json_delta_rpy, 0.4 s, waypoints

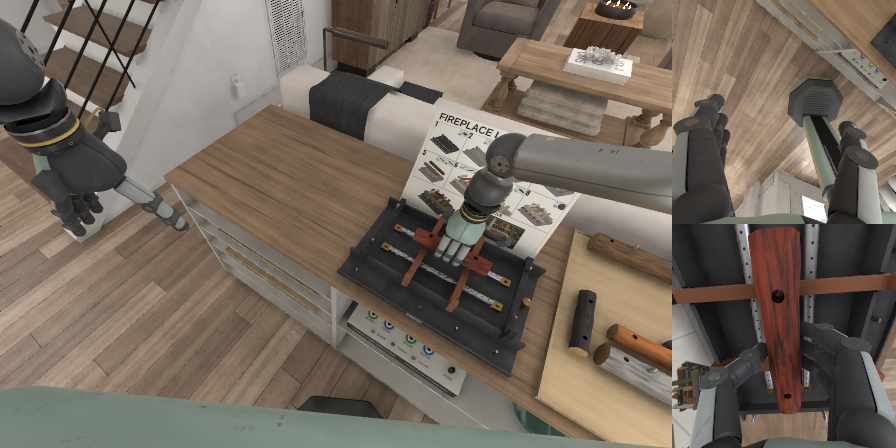R 557 -260 89, 0 1 -100, -88 48 0, 32, tips 0 -26 144, 23 24 146, 0 24 147, -23 24 147. L 376 343 382, 0 0 -100, 0 -100 0, 126, tips 0 76 145, 23 -74 147, 0 -74 147, -23 -74 147. Base. Camera 129 6 732, 60 5 -80, 8 -100 0

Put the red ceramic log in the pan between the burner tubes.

{"right": {"position": {"x": 0.3, "y": 0.0, "z": -15.0}, "grip": 0.14, "thumb": {"thumb_x": 0.0, "thumb_y": 29.8, "thumb_z": -12.9}, "index": {"index_x": 0.0, "index_y": -17.4, "index_z": -5.9}, "middle": {"middle_x": 0.0, "middle_y": -17.9, "middle_z": -6.0}, "ring": {"ring_x": 0.0, "ring_y": -18.0, "ring_z": -6.0}}, "left": {"position": {"x": 0.0, "y": 0.2, "z": -0.1}}, "base": {"forward": 0.0, "left": 0.1, "turn_left": 0.0}}
